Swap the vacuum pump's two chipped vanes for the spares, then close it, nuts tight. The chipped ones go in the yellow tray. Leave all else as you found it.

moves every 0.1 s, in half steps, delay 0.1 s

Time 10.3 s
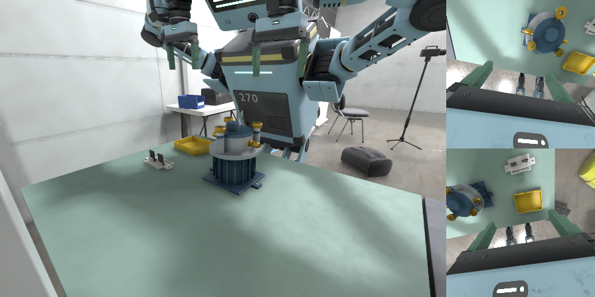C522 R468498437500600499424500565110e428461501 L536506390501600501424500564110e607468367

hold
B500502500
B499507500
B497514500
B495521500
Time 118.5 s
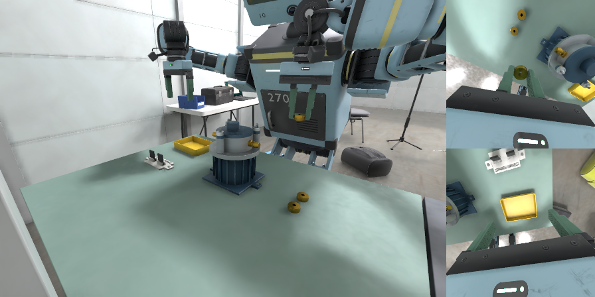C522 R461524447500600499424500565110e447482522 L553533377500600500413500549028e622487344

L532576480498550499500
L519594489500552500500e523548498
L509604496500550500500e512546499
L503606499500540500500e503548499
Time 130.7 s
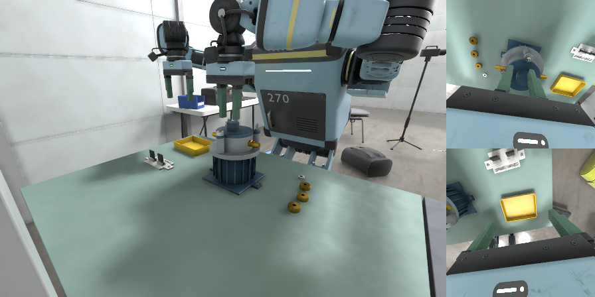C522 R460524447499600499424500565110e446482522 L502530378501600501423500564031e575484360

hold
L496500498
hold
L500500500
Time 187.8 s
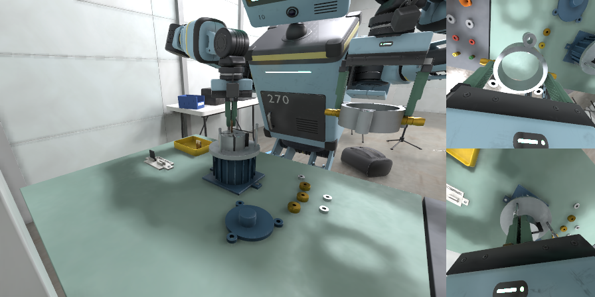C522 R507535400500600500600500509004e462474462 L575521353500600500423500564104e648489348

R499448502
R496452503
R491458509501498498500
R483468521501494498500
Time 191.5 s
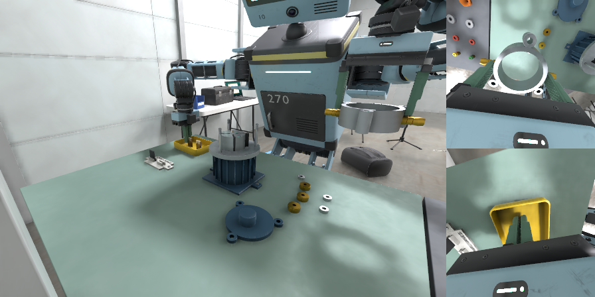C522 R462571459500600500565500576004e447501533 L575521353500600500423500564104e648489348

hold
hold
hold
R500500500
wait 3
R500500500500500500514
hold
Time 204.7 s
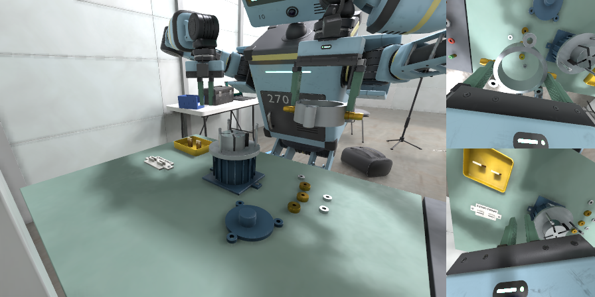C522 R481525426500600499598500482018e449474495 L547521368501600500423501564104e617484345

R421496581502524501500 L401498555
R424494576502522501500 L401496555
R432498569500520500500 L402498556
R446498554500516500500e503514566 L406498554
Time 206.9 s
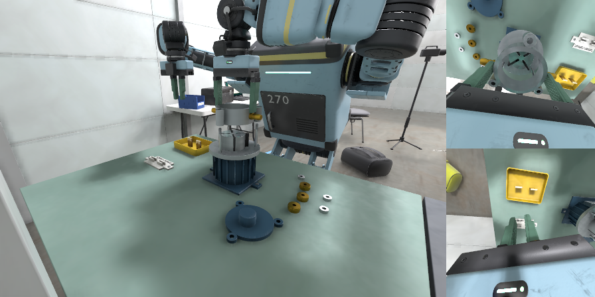C522 R460524447500600500592500461018e447481522 L509527389500600500423500564104e579483358

L500508500
L500508500
L500508500
L500510500
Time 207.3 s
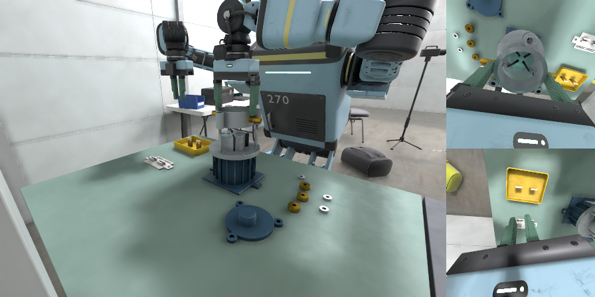C522 R460524447500600500592500461018e447481522 L509529389500600500423500564104e579484358

L500510500
L500508500
L500508500
L500508500
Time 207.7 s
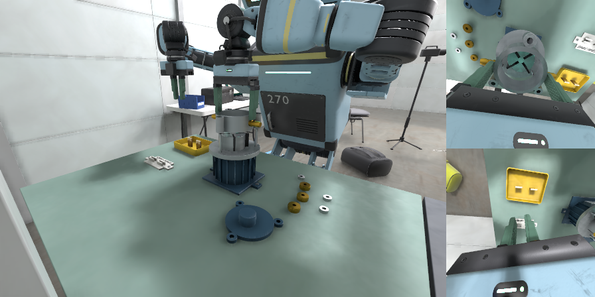C522 R460524447500600500592500461018e447481522 L509532389500600500423500564104e579486357

L502508501
L502508501
L500508500
L499508502
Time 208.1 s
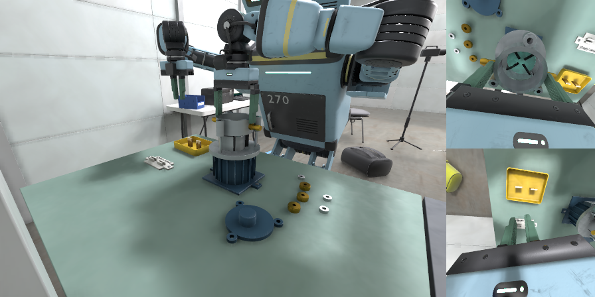C522 R460524447500600500592500461018e447481522 L509534389500600500423500564104e579487357

L499510502
L500510500
L500508500
L500508500
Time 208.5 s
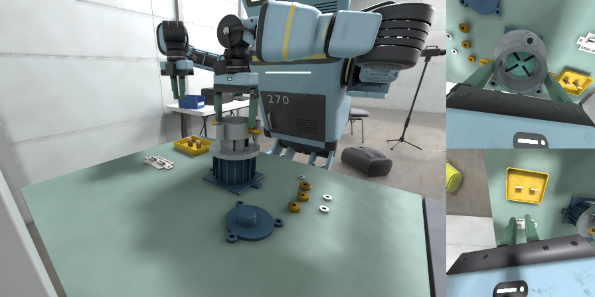C522 R460524447500600500592500461018e447481522 L509537389500600500423500564104e579488357

L500508500
L500508500
L500508500
L502510501
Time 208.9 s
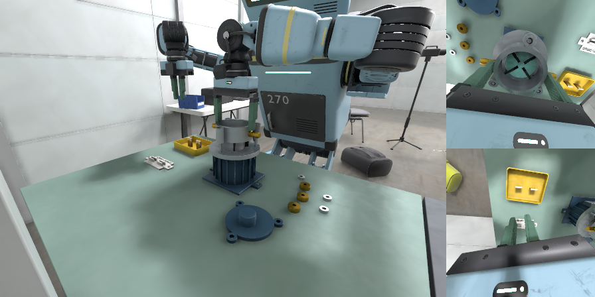C522 R460524447500600500592500461018e447481522 L509539389500600500423500564104e578490357

L500510500
L500508500
L500506500
L500508500
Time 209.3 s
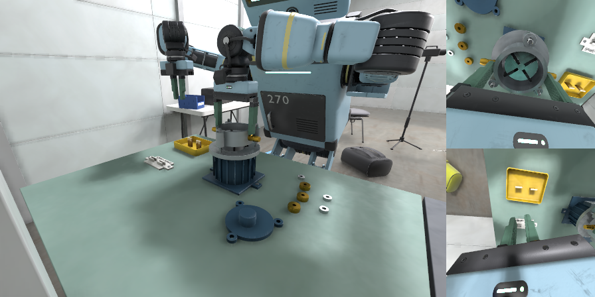C522 R460524447500600500592500461018e447481522 L509542389500600500423500564104e579491356

L500508500
L500508500
L500508500
L500510500
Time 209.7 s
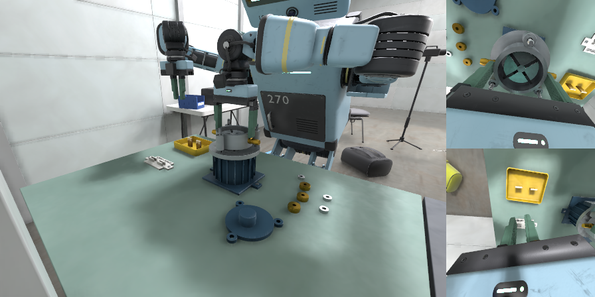C522 R460524447500600500592500461018e447481522 L509544389500600500423500564104e578492356

L500508500
L500506500
hold
hold
L500498500
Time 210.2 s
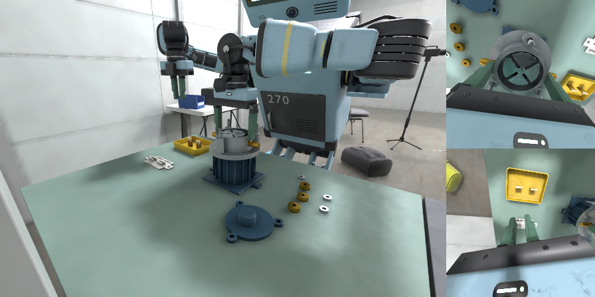C522 R460524447500600500592500461018e447481522 L509545389500600500423500564104e578493356

hold
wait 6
L500500500500500500510
hold
hold
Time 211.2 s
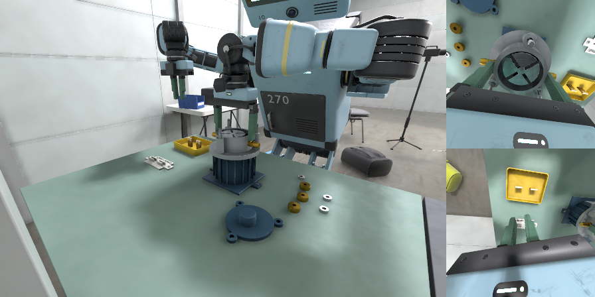C522 R460524447500600500592500461018e447481522 L509545389500600500423500564110e579493356

hold
L500498500
L500490500
L502476501
L502450501
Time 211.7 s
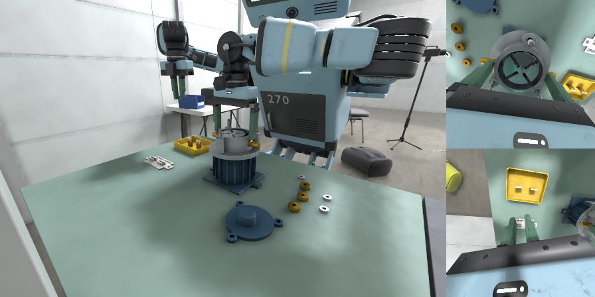C522 R460524447500600500592500461018e447481522 L509543389500600500423500564110e579492356

L501432494
L503436472
L506452447
L510476418
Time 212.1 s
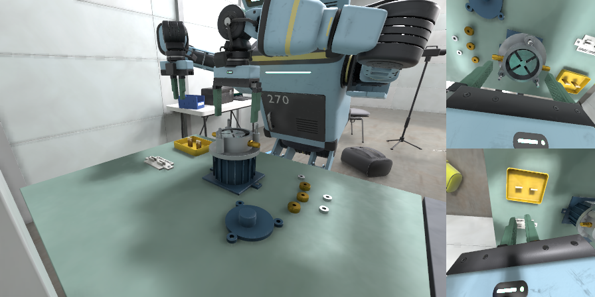C522 R460524447500600500592500461018e447481522 L510530383500600500423500564110e581486356

L510494400e537498480
L512502392e537498480
L512502392499500502500
L511506394
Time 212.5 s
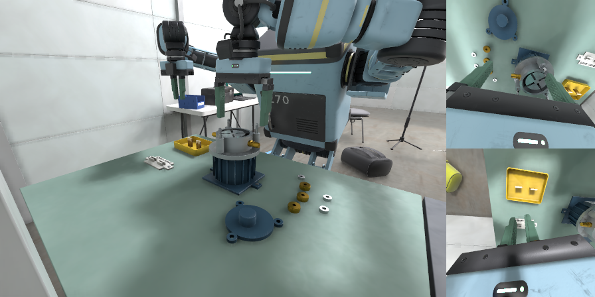C522 R460524447500600500592500461018e447481522 L513530361500600501423500564110e588486352

L510512400
L507528414
L504546433
L504568457
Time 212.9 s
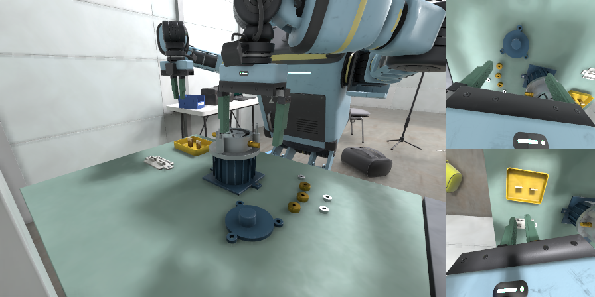C522 R460524447500600500592500461018e447481522 L515535342500600501423500564110e590490350

L502586474e505538494
L500596487e504540496
L499592493
L499580497
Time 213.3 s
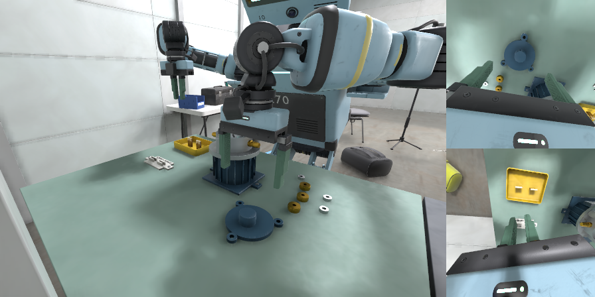C522 R460524447500600500592500461018e447481522 L515557338500600500423500564110e591499349

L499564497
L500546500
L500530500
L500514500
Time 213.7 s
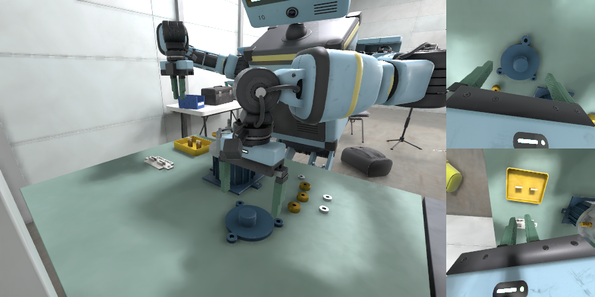C522 R460524447500600500592500461018e447481522 L515566338500600500423500564110e591505350

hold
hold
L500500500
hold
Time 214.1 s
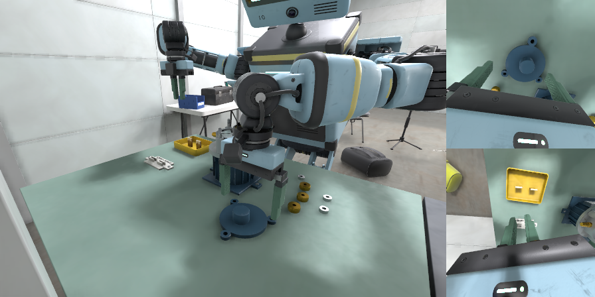C522 R460524447500600500592500461018e447481522 L515566338500600500423500564110e591506350

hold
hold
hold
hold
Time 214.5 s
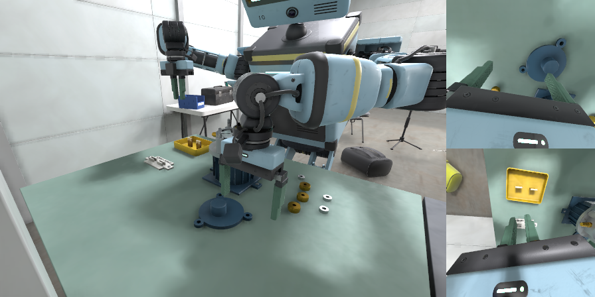C522 R460524447500600500592500461018e447481522 L515566338500600500423500564110e591506350

hold
L494500504500502500460
L485500508500506500460
L471500517500512500460
L459502524500516500460
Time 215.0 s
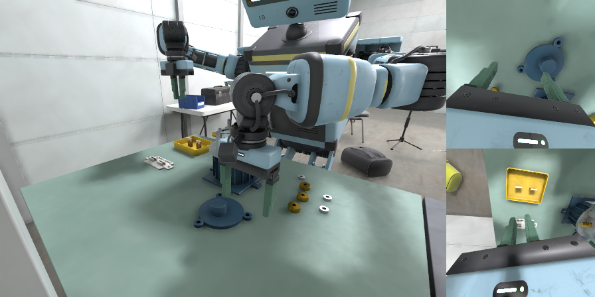C522 R460524447500600500592500461018e447481522 L511566341500600500428500569070e588506351

L453502528500520500473
L453502526500520500500
L466500519500514500500e465494521
L479500510499508502500
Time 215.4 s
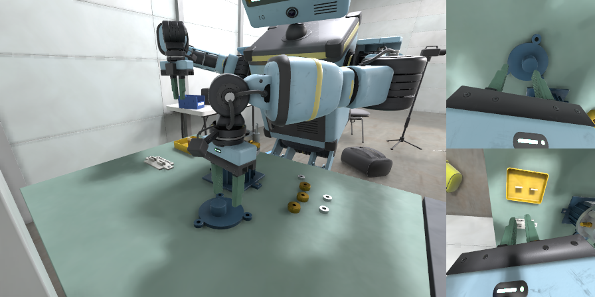C522 R460524447500600500592500461018e447481522 L502567345500600500436500577050e578506356

L491498504
hold
L500500500
hold
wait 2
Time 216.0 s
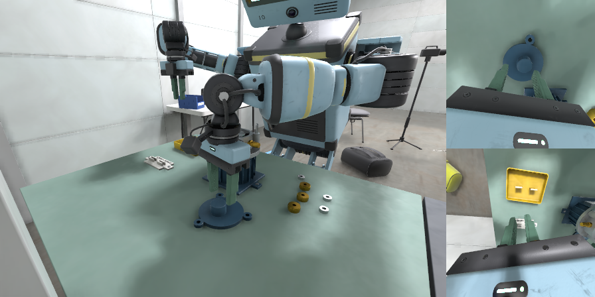C522 R460524447500600500592500461018e447481522 L502567345500600500437500578050e578506357

hold
L496500503
L491500504
L490500506
L491500504499500497500
hold
